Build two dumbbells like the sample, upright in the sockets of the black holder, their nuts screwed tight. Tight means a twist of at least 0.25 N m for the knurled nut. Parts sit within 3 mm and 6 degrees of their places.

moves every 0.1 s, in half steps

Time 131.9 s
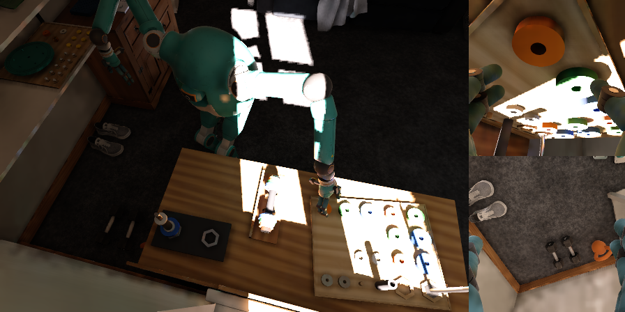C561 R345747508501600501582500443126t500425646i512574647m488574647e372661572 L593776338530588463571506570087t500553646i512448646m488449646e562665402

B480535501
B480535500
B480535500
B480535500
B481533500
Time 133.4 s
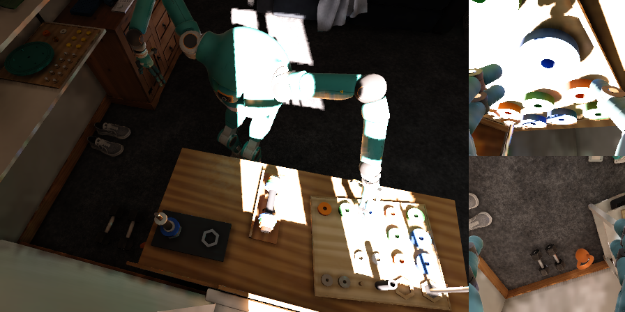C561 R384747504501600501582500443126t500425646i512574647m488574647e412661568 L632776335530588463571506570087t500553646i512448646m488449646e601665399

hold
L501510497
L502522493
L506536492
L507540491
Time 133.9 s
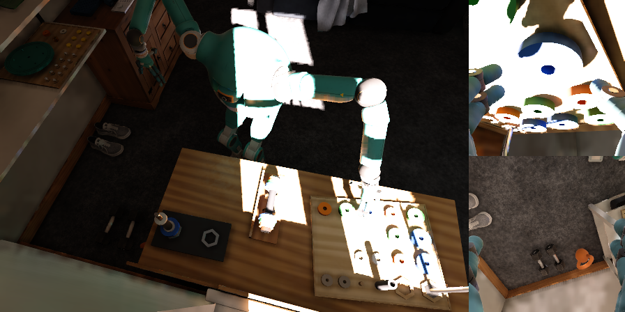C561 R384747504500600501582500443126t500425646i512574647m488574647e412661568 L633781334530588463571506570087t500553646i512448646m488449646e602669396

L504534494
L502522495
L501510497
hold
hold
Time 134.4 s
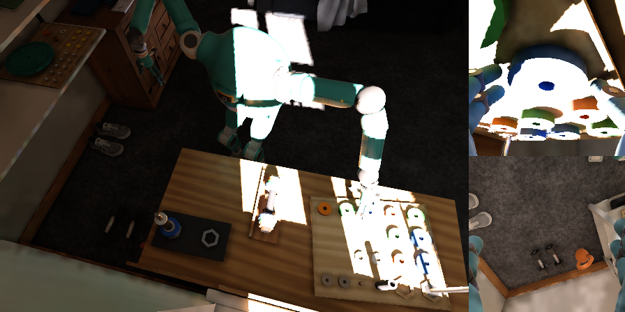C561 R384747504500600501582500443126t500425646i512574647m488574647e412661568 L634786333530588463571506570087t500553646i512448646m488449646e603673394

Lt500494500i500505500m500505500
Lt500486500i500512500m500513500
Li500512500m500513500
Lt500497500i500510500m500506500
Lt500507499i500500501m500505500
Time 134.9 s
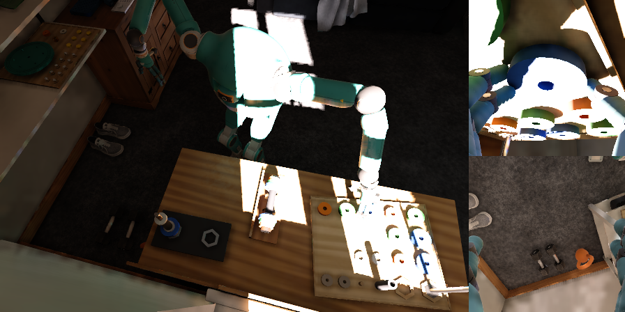C561 R384747504500600501582500443126t500425646i512574647m488574647e412661568 L634786333530588463571506570070t500546646i512457647m488460646e603673394

Lt500496500i500507500m500506500
Lt500484498i500514498m500513498
Lt500474497i500521497m500518497
hold
L502502499500500500500t500473495i500525495m500518497
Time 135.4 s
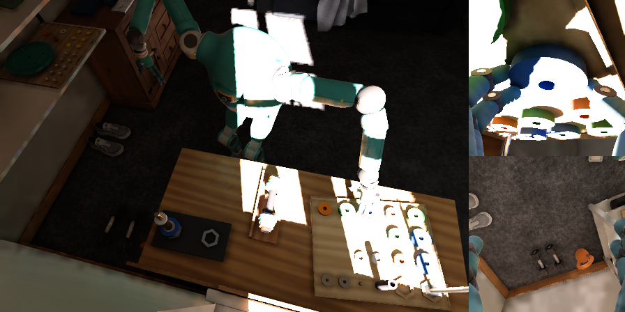C561 R384747504500600501582500443126t500425646i512574647m488574647e412661568 L634786333529588462571506570064t500544646i512459647m488466645e603673394

hold
L500502500
hold
hold
L498498501
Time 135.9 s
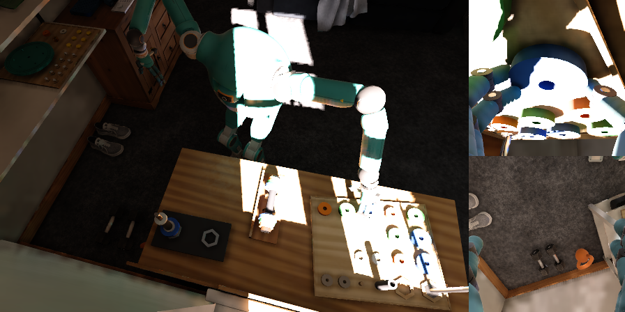C561 R384747504500600501582500443126t500425646i512574647m488574647e412661568 L634786333529588462571506570064t500544645i512459647m488466646e603673394

L497480499
L490458495
L466440482500502500500
L439434471500504500500
L420440458500508500500
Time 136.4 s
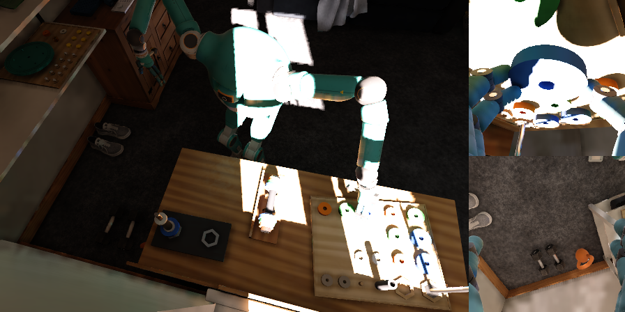C561 R384747504500600501582500443126t500425646i512574647m488574647e412661568 L625773328529588462573506568064t500544645i512459647m488466646e601666397

L411450453500512500500
L406458450500516500500
L406462450498518501500
L405466453498520501500
L405466453498522501500
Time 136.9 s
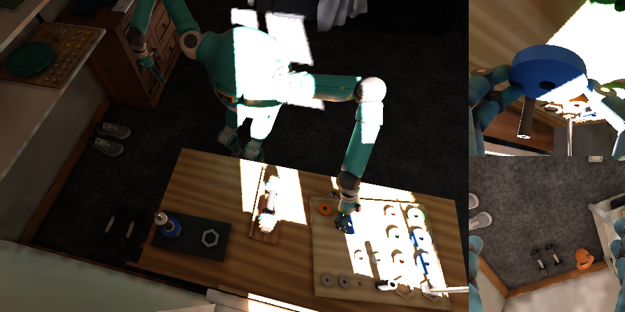C561 R384747504500600501582500443126t500425646i512574647m488574647e412661568 L599763315522588458583506556064t500544645i512459647m488466646e601666397

L403466453498522501500
L402464456498522501500
L401464458500522500500
L401464460500522500500
L401466465498522501500
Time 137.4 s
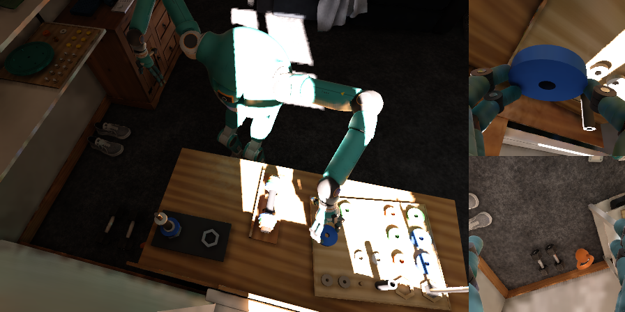C561 R384747504500600501582500443126t500425646i512574647m488574647e412661568 L572754303513588454593506537064t500544645i512459647m488466646e600674390

L400466467498522501500
L398464470498522501500
L395462473498522501500
L397464479498522501500
L396464481498522501500e461540456
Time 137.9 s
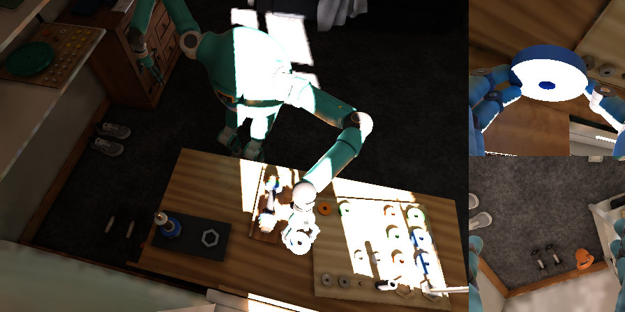C561 R384747504500600501582500443126t500425646i512574647m488574647e412661568 L544746295502587452598507517064t500544645i512459647m488466646e594687379

L395464486500522500500e453534455
L392462489498522501500
L392464495498522501500
L394464501498522501500
L395462503498522501500
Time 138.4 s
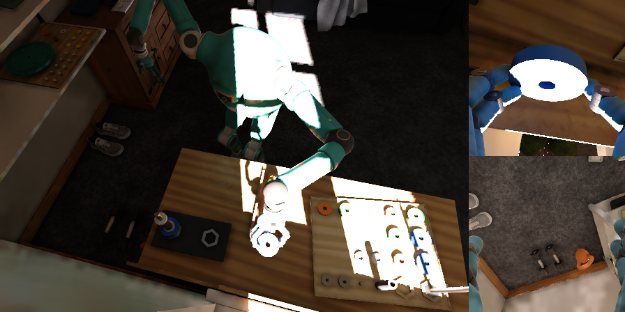C561 R384747504500600501582500443126t500425646i512574647m488574647e412661568 L515736293492587451600507496064t500544645i512459647m488466646e580696367

L394464507500522500500
L394464512500522500500
L395464515498522501500
L397464519498522501500
L396464524498522501500e426492483
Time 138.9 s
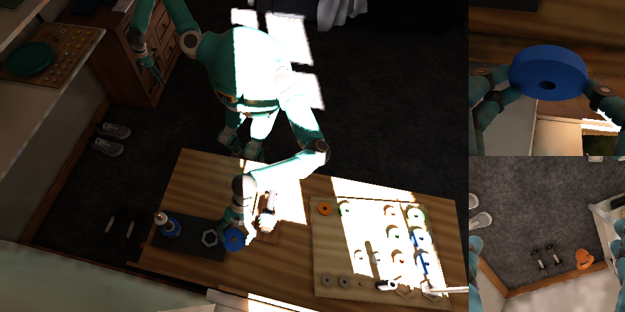C561 R384747504500600501582500443126t500425646i512574647m488574647e412661568 L486727297482587454597507475064t500544645i512459647m488466646e560698360

L397464525498522501500e426488488
L397464527500522500500e428488493
L398464529500522500500
L399466533498522501500
L400464535499522503500
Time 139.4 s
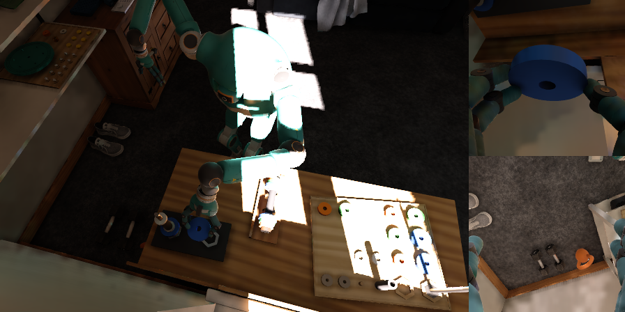C561 R384747504500600501582500443126t500425646i512574647m488574647e412661568 L460719304474587458590506458064t500544645i512459647m488466646e538695358

L401466537498520501500
L401466539498518501500
L401466539498516501500
L403466538500512500500
L407468537500508500500
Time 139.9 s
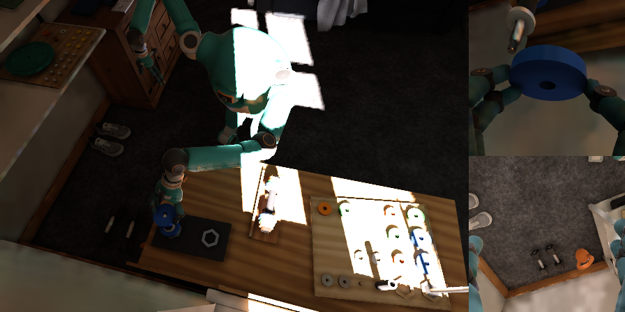C561 R384747504500600501582500443126t500425646i512574647m488574647e412661568 L432711314468587462582506444064t500544645i512459647m488466646e514689363

L424474531
L447480523
L474486511
hold
hold
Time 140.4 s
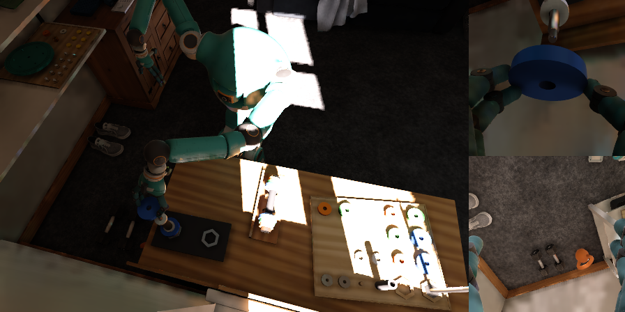C561 R384747504500600501582500443126t500425646i512574647m488574647e412661568 L420707319467587463582506442064t500544645i512459647m488466646e501685370

hold
L501516502499500503500
L501534502
L504546501499500503500e524528483
L504546501497500503500e526528483
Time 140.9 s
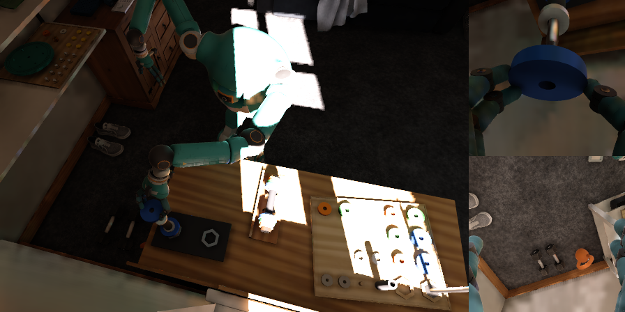C561 R384747504500600501582500443126t500425646i512574647m488574647e412661568 L420715318465586461581507442064t500544645i512459647m488466646e505690367

L503538501e515522488
L501528502
L501516502
L501524502
L501528502
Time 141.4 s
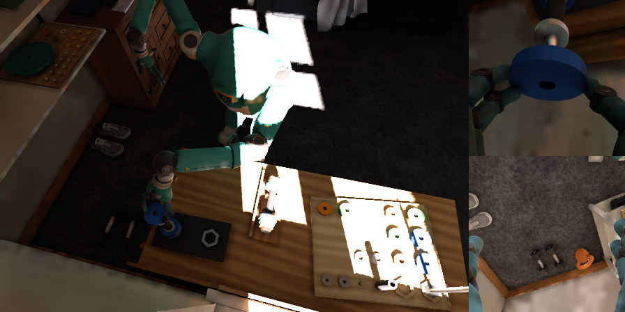C561 R384747504500600501582500443126t500425646i512574647m488574647e412661568 L420723318465585461581507442064t500544645i512459647m488466646e508695365

L501532502
L501544502
L501552502
L501542502
L500524500
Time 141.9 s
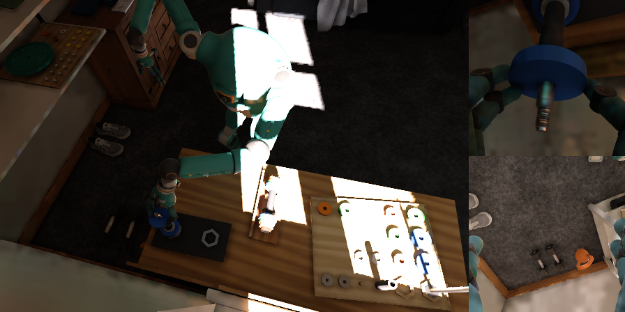C561 R384747504501600501582500443126t500425646i512574647m488574647e412661568 L420735318465585461581507442064t500544645i512459647m488466646e509702364

L501510502
hold
hold
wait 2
Le495518504
L500500500e492532507
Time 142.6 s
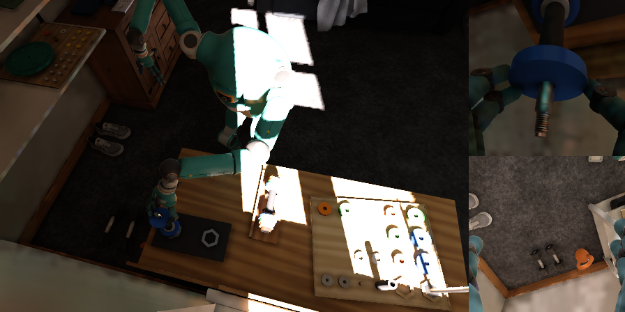C561 R384747504500600501582500443126t500425646i512574647m488574647e412661568 L420736319465585461581507442064t500544645i512459647m488466646e509704364

Le488534508
Le486530509
Le489528510
hold
hold
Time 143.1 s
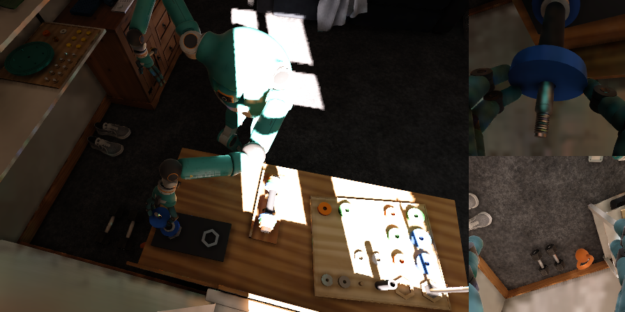C561 R384747504500600501582500443126t500425646i512574647m488574647e412661568 L420736319465585461581507442064t500544645i512459647m488466646e506712366

hold
Re498510505 L500498500
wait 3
L500500500t500482498i500516498m500512498
L500502500t500496500i500504500m500503500
Lt500501500i500499500m500499500
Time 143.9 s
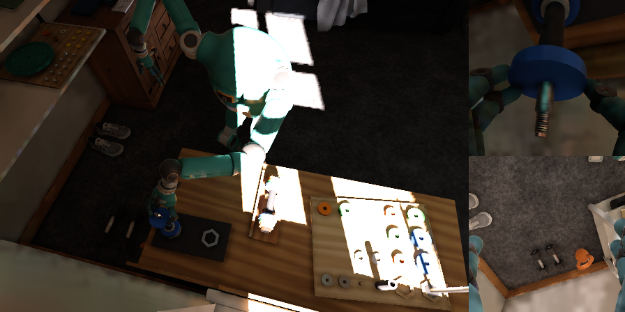C561 R384747504500600501582500443126t500425646i512574647m488574647e412662569 L420736319465585461581507442066t500545645i512457647m488466646e506711366

Lt500502500i500498500m500497500
Lt500503500i500497500m500496500
Lt500505500i500495500m500492500
Lt500508500i500491500m500481500
L498502501t500504500i500494500m500480500
Lm500489500
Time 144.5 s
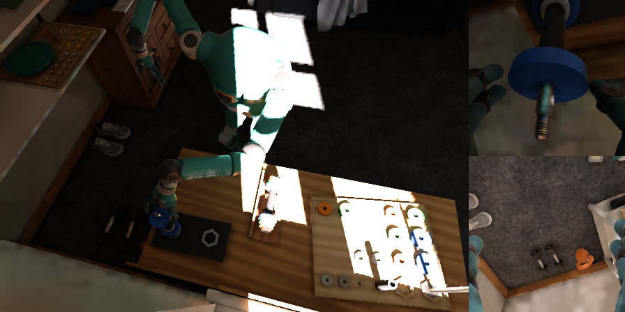C561 R384747504500600501582500443126t500425646i512574647m488574647e412662569 L420737319465585461581507442087t500553646i512449647m488447647e506712367

Lm500499500
Lm500503500
hold
L503496503
L513482512
L531468521
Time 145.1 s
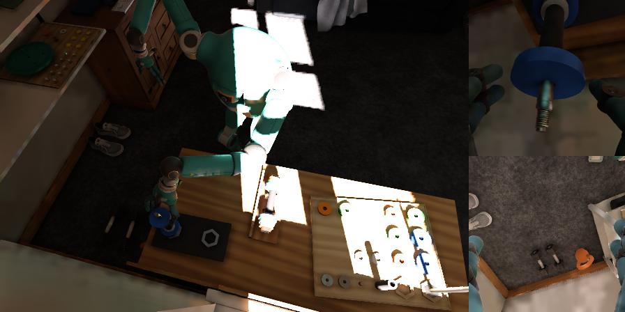C561 R384747504501600501582500443126t500425646i512574647m488574647e412662569 L422734321465585461581507442086t500552646i512449647m488449647e507711366

L559462530500498500500
L585468530502494499500
L599484516502490499500
L607502503502486499500
L607518492502484499500
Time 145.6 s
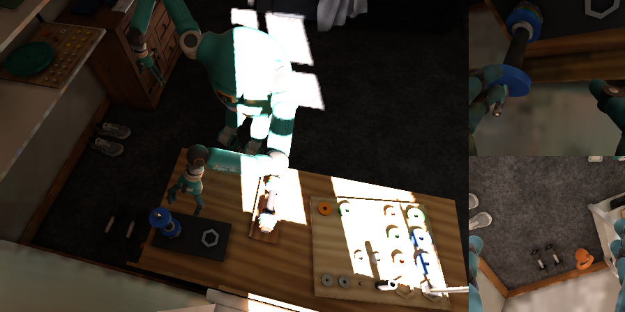C561 R384747504501600500582500443126t500425646i512574647m488574647e412662569 L444729325468585458585507448086t500552646i512449647m488449647e527715360

L605524485502482499500
L604528483504480499500
L604530483504478499500
L604532483502480499500
L603532485502480499500
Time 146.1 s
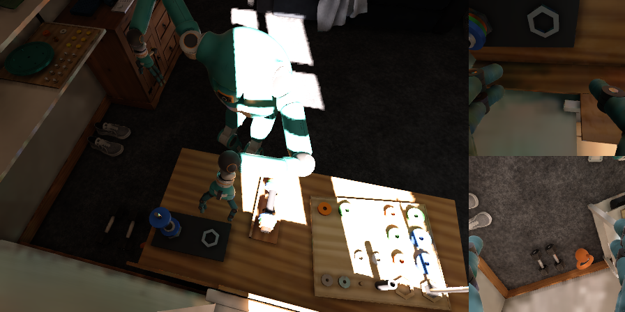C561 R384747504501600500582500443126t500425646i512574647m488574647e412662569 L475737321476586454594508466086t500552646i512449647m488449647e552721361

L604530487502478499500
L604530489502478499500
L604532493502480499500
L604532495502480499500
L605530497502480499500
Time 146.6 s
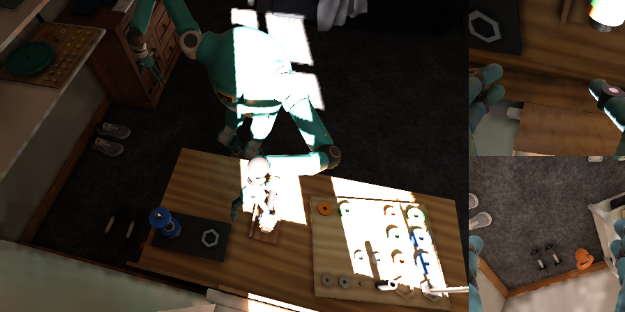C561 R384747504501600500582500443126t500425646i512574647m488574647e412662569 L504746319486586452599508486086t500552646i512449647m488449647e577721368

L606530499502480499500
L604530502501480497500
L603530504501478497500
L604532508502478499500
L606532512502480499500e565498560
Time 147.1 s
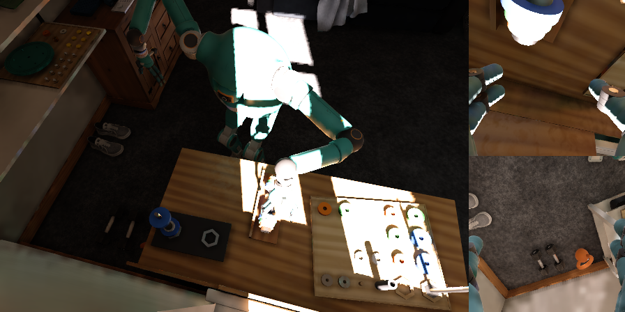C561 R384747504501600500582500443126t500425646i512574647m488574647e412662569 L533754320495587451600508505086t500552646i512449647m488449647e599716382

L606532514502480499500e555516561
L605532516502478499500
L604530519501478497500
L603532521501478497500
L603532523501478497500
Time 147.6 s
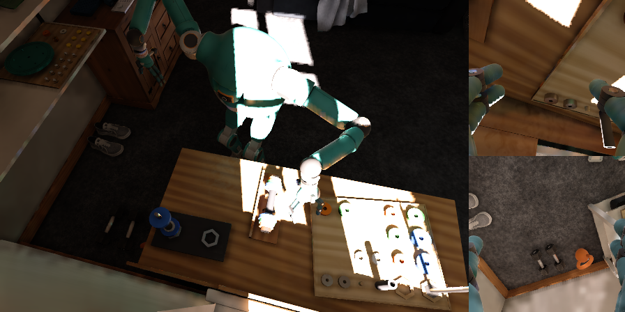C561 R384747504501600500582500443126t500425646i512574647m488574647e412663569 L561763325505588452597508524086t500552646i512449647m488449647e613723400

L602530524501480497500
L600530526502480499500
L601530528500480500500
L599530529499482498500
L602530530501484497500
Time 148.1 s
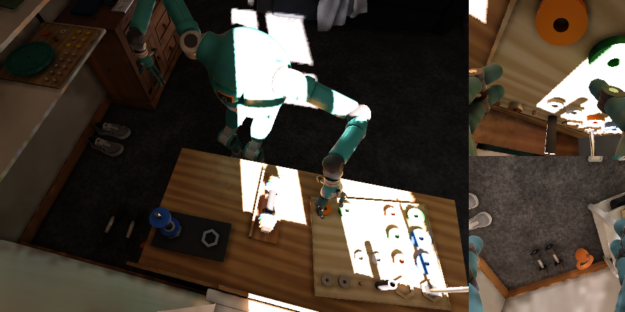C561 R384747504500600500582500443126t500425646i512574647m488574647e412663569 L589771332514588454591507541086t500552646i512449647m488449647e621729420

L600530531500488500500
L591528530500492500500
L572522524
L548514515499498498500
L522506507
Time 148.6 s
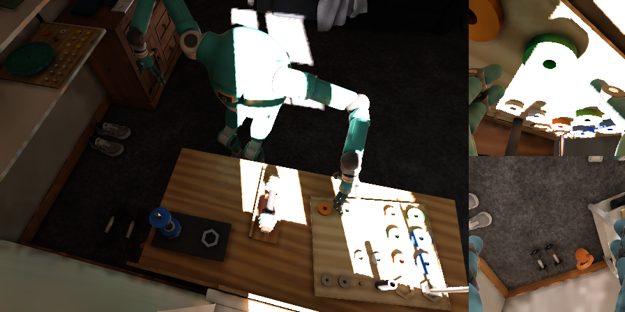C561 R384747504500600501582500443126t500425646i512574647m488574647e412663569 L609777338516588455589507546086t500552646i512449647m488449647e623731435

hold
hold
L498510494t500499500i500501500m500502500
L499520490t500498500
L500532489t500489500i500508500m500508500
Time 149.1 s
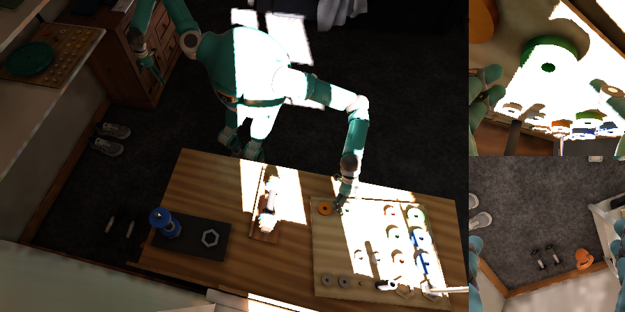C561 R384747504500600501582500443126t500425646i512574647m488574647e412663569 L609780337516588455589507546083t500550646i512450647m488450647e623731435

L501538491t500499500i500501500m500502500
L502534493t500490500i500508500m500509500
L501524496t500502500i500500499m500499500
L501512497t500496500i500506500m500505500
Lt500505500i500498500m500497500
